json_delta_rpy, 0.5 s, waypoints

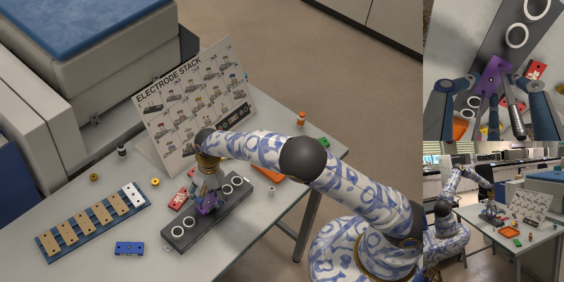R 524 201 915, -1 1 -100, 100 6 -1, 43, tips 0 -34 147, 23 14 146, -23 14 146. Base. Camera -66 715 2111, 48 -43 -77, -66 -75 0

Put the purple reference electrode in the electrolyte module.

{"arm": {"position": {"x": 0.1, "y": 0.2, "z": -0.3}, "rotation": {"roll": 0.1, "pitch": -0.1, "yaw": 0.0}, "grip": 0.40, "thumb": {"thumb_x": 0.0, "thumb_y": -7.4, "thumb_z": -1.0}, "index": {"index_x": 7.7, "index_y": 4.3, "index_z": 0.1}, "middle": {"middle_x": -8.4, "middle_y": 4.0, "middle_z": 0.1}}}
